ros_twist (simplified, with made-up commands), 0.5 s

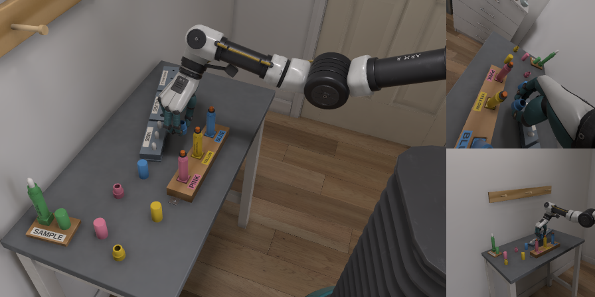R 626 -292 105, 0 0 -100, 50 86 0, 20, tips 16 26 124, 24 61 126, 6 62 125, -10 42 58, -22 41 52. Base. Camera 474 494 833, 4 -71 -71, -99 -10 5

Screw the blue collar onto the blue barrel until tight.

twist: {linear: {x: -0.009, y: -0.009, z: 0.022}, angular: {x: 0.00, y: 0.00, z: 0.00}}
gripper: {position: 0.005}
thumb: {thumb_x: -0.002, thumb_y: 0.003, thumb_z: -0.002}
index: {index_x: 0.000, index_y: 0.000, index_z: 0.000}
middle: {middle_x: 0.000, middle_y: 0.000, middle_z: 0.000}
ring: {ring_x: 0.000, ring_y: 0.000, ring_z: 0.000}
little: {little_x: 0.001, little_y: 0.002, little_z: -0.002}
cmd_vel: {linear: {x: 0.000, y: 0.000}, angular: {z: 0.000}}
